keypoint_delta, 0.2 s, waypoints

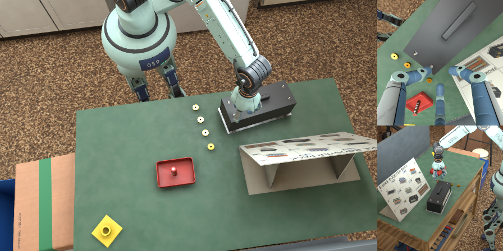R 159 938 452, 1 100 1, 52 0 -86, 40, tips 0 -28 146, 24 14 147, -24 14 147. Base. Camera 1097, -3 92 39, 100 3 0

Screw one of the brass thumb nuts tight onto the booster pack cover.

R448502459490501499510501502t500499500i500500499m499500500 B500500500
